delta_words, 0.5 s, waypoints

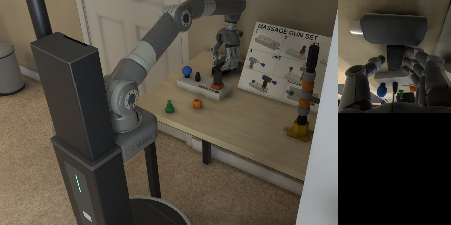R 194 940 1665, -19 97 -15, 63 0 -78, 49, tips 0 -38 176, 30 33 179, 0 34 178, -30 34 178. Base. Camera 992, -4 59 81, 100 6 0

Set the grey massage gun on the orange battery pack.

R left 3 down 17 near 3 tipaway 0 close 25t500530491i500482496m500483496r500483496 B500500500
